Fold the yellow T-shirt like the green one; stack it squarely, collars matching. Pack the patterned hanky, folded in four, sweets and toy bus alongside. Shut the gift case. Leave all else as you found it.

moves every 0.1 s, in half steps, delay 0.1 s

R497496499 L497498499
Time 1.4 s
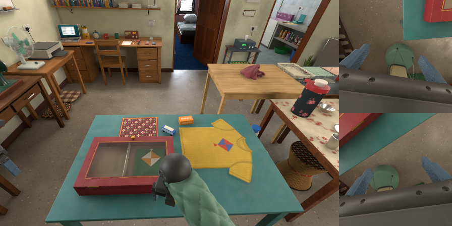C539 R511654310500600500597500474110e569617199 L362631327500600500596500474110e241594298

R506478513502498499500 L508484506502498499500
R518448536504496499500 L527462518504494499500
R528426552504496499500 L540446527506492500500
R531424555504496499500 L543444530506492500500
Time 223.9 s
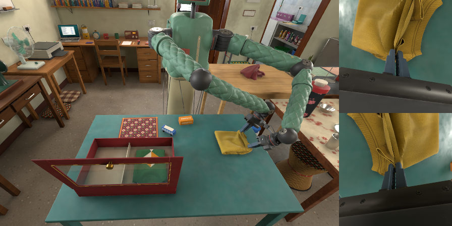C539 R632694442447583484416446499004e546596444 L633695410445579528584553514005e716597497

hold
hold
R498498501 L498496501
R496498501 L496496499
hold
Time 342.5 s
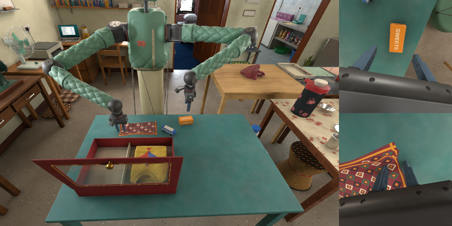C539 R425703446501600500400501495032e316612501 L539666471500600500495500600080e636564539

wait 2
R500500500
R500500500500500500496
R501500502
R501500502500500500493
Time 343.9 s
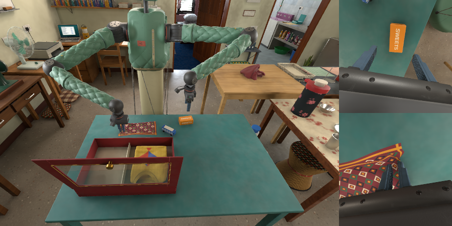C539 R427703446501600501400501495013e318613500 L539666471500600500495500600080e636564539

hold
R501502502500500500497
R503502503
R503502503500500500497
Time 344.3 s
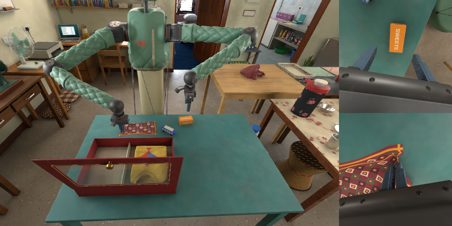C539 R428703446501600500400501495005e318613500 L539666471500600500495500600080e636564539

hold
R501502504
R503502503
hold
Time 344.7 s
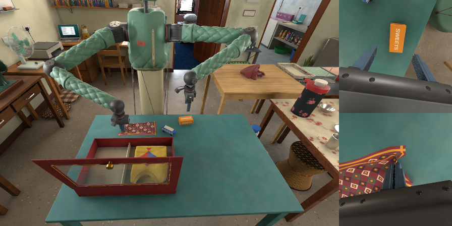C539 R429703446501600500400501495002e318613499 L539666471500600500495500600080e636564539

hold
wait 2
R499494503
R499486503499500498500
R499478503
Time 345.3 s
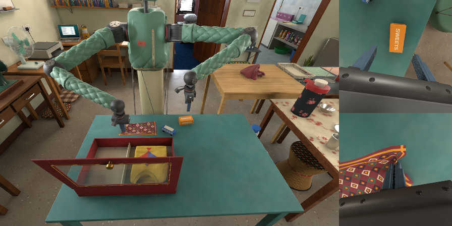C539 R429702446501600500400501495002e319613499 L539666471500600500495500600080e636564539

R497474503499500496500
R501474502501500496500
R503472503500500494500
R508470504500500494500
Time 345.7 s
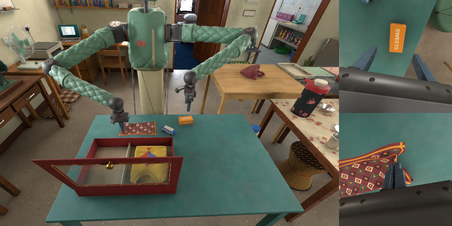C539 R430697446505600500400505495002e316611500 L539666471500600500495500600080e636564539

R507470502500498494500
R509470501500498494500e503492495
R508472504500500494500e501490496
R503480503501500496500
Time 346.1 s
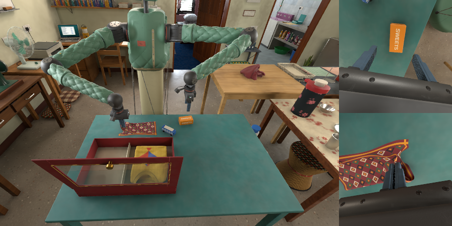C539 R431692447508600500401508494002e315609501 L539666471500600500495500600080e636564539

hold
hold
hold
hold
R494508502499500498500
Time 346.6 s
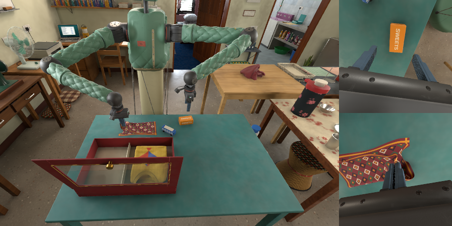C539 R431690447510600501401510494002e315608501 L539666471500600500495500600080e636565539

R492518501499500496500
R488524502500500494500
R487522500500502494500
R487522500
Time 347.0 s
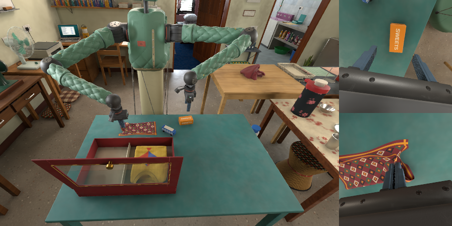C539 R430695446513599501401513495002e313610503 L539666471500600500495500600080e636565539

R489522499499500496500
R485518501500500494500
R479516501499500492500
R477514499499500492500
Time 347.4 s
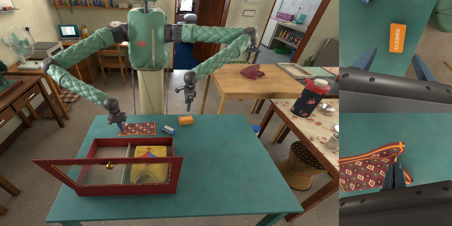C539 R427699446517599501402517495002e310612506 L539666471500600500495500600080e636565539

R474514498500500494500
R469506495500500494500
R461502496
R456498495499500496500
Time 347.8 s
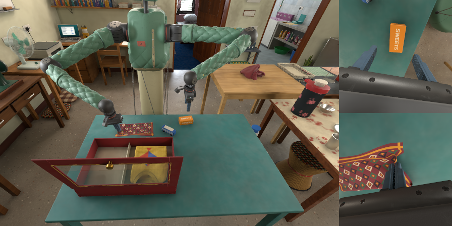C539 R420702445521598501402521495002e306613510 L539666471500600500495500600080e636565539

R457498497501500496500
R454498496
R457498497501500497500
R457498497499500496500
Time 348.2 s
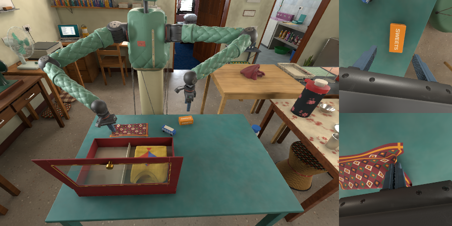C539 R412702444523597501403523495002e302612514 L539666471500600500495500600080e636565539

R454496496499500496500
R456496495499500496500
R456496495501500496500e487492513
R456498495 L501498502
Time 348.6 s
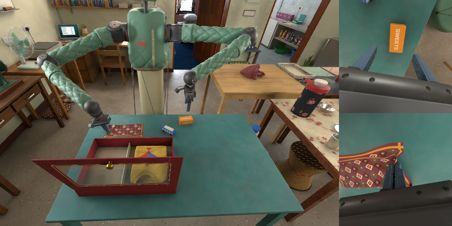C539 R402702442526597501404526495002e296610521 L539666471500600500495500600080e636565539

R456496493499500498500
R456498495499500496500
R459498497501500496500
R457496497501500496500
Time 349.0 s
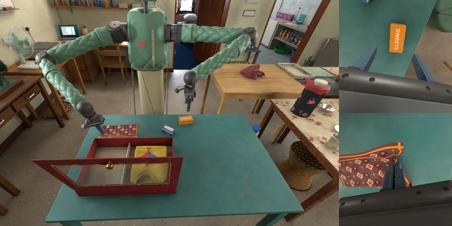C539 R393702441528596501404528495002e292608525 L539666471500600500495500600080e636565539

R461496496
R474498498
R490498501
hold
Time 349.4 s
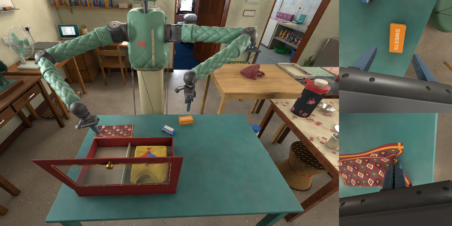C539 R387702440529596501405529495002e290608528 L539666471500600500495500600080e636565539

hold
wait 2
R503498503
hold
R503496503
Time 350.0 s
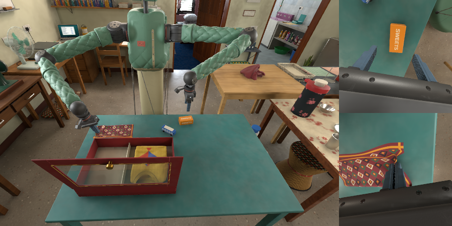C539 R388702440529596501405529495002e290608528 L539666471500600500495500600080e636565539

hold
R501496502
hold
R492498501501500496500
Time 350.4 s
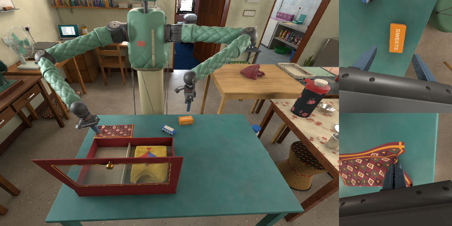C539 R388702440529596501404529495002e290608528 L539666471500600500495500600080e636565539

R477496499499500492500
R465496497501502489500
R461496496501502489500
R461496496501500489500
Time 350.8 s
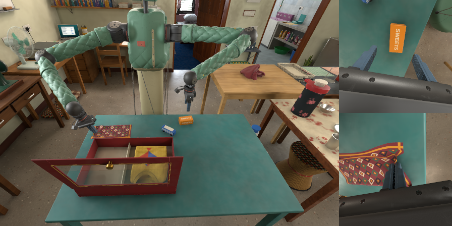C539 R382701439535594502407535496002e287608532 L539666471500600500495500600080e636565539

R461496496498500488500
R463496497500500487500
R463496497501500489500
R463496495501500489500e497500505
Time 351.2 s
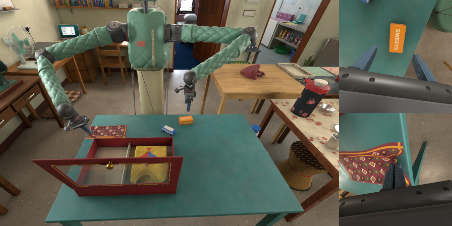C539 R374701438543590502410543496002e284608537 L539666471500600500495500600080e636565539

R463498495501500489500
R465496497501500489500
R468496500500500487500
R472494499500500487500
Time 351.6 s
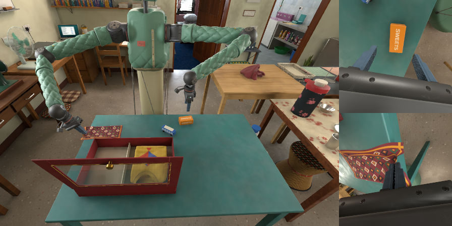C539 R366701437550586503414551496002e282607540 L539666471500600500495500600080e636565539

R472494499499500485500
R481496500501500489510
R489496499500502494507
R500494500
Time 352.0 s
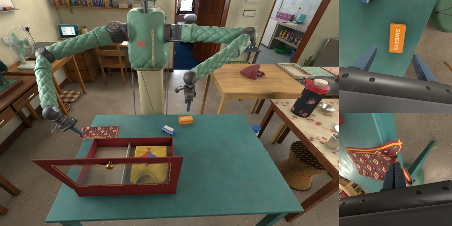C539 R362701436557582503418557496003e281608542 L539666471500600500495500600080e636565539

hold
R501496504501500502508
hold
R501496502
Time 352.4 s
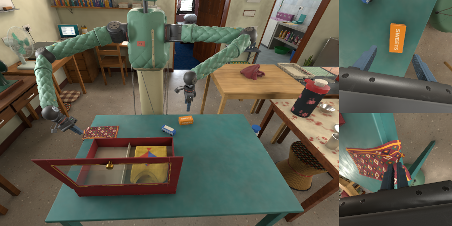C539 R362701437557582503418557497007e281608543 L539666471500600500495500600080e636565539

hold
hold
hold
hold
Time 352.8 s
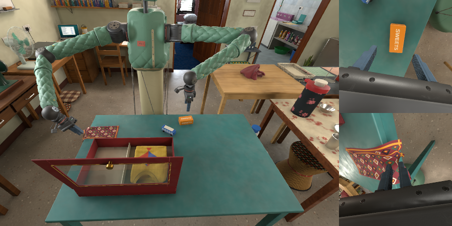C539 R362701437557582503418557497016e281608543 L539666471500600500495500600080e636565539

hold
R498492501499500498500
R492484502499500496500
R488478502499500496500
R488476502499500496500
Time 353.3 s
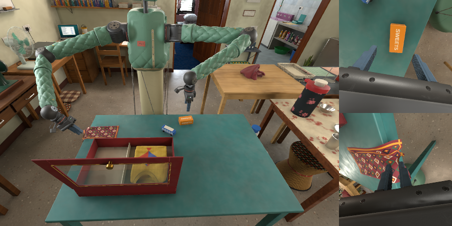C539 R360699436558581503419558497016e281607544 L539666471500600500495500600080e636565539

R490476501501498496500e504516501
R488478502501498496500e506530504
R492482501501500496510e508546510
R496488499500500494500e513564513
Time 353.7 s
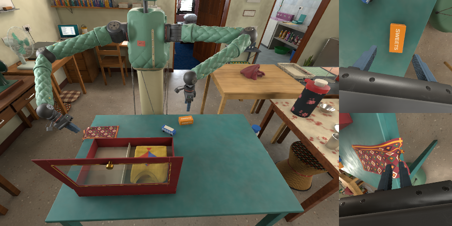C539 R358695436560580503420560496016e280609546 L539666471500600500495500600080e636564539

R496496501499500492500e518578515
R492498502499500492500e520582517
R494496502499500492500e526586515
R494496502500500494500e530588515
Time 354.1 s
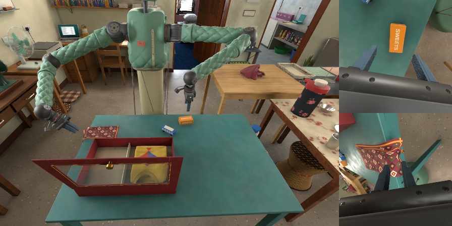C539 R356695436565576504424565496026e282626553 L539666471500600500495500600080e636565539

R492496502499500492509e538596515
R490496501501500489500e554618518
R492496501500500487500e578644514
R488498502500500487510e601658513
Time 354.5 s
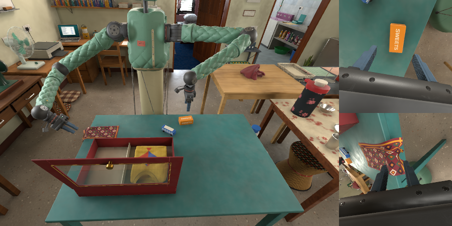C539 R354694436571571504429571496035e292648559 L539666471500600500495500600080e636565539

R488498502499500492500e618652501
R493500504500502494500e616628489
R499500504e575570486
Re532524483
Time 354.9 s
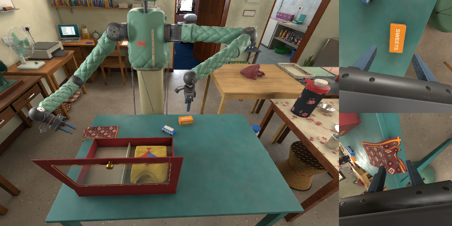C539 R352695437574567503433574497045e308670561 L539666471500600500495500600080e636565539

hold
R502494499
hold
hold
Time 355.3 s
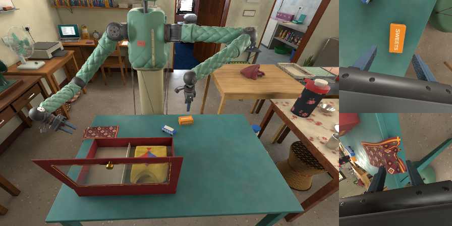C539 R352695437574567503433574497045e311673561 L539666471500600500495500600080e636565539

hold
hold
R503494501
hold
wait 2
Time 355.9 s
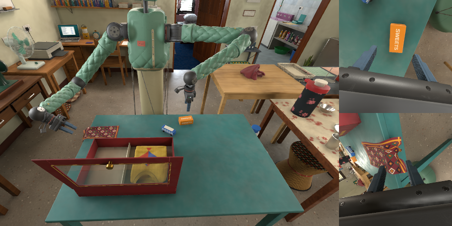C539 R352695436574567503433574497045e311673561 L539666471500600500495500600080e636565539

R510506505504502501528
R518516509508504504536
R523522512508506504500
R523522512508508504518
R525522511508508504500
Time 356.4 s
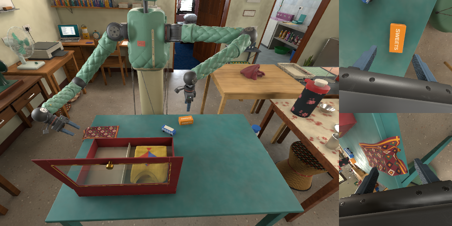C539 R355699438573568504432573503089e312674562 L539666471500600500495500600080e636565539

R522520510508506504500
R526514508
R531504505502502499504e520514491
R537500503e523516488
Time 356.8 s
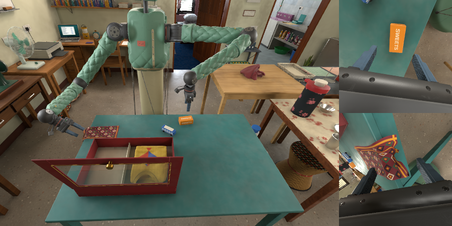C539 R359702439572570504430571508090e313675563 L539666471500600500495500600080e636565539

R537500503e521514487
R534500501e517510488
R535500503498500501504e517510488
R535500503e517510488
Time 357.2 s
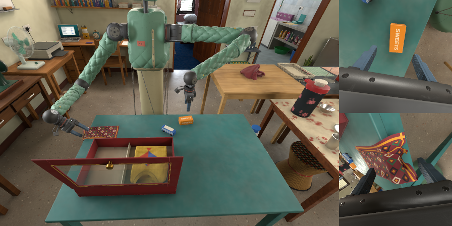C539 R367703439572569504430571509094e316678563 L539666471500600500495500600080e636565539

R533500504500500500500e517510488
R520498502
hold
hold
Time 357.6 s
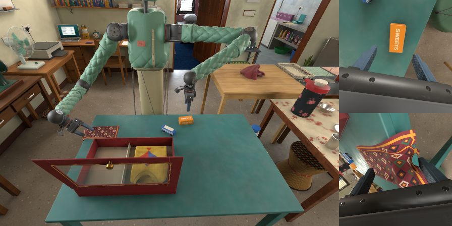C539 R373704440572570504430571509098e318680563 L539666471500600500495500600080e636565539

hold
hold
hold
R497498503
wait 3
